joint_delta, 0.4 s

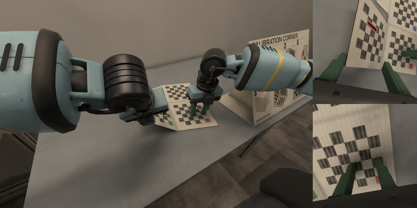R joints 132 62 -95 108 -87 90 -121, 505 -334 15, 0 0 -100, -23 -97 0, 40. L joints 145 4 -98 102 -101 63 -87, 495 -127 93, 41 -34 -84, -25 -93 25, 71. Torso joints 268. Base. Camera 232 -32 377, 70 -30 -65, -39 -92 0

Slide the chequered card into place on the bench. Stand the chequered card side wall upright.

R494498496498497494499501 L496436524417507496505499
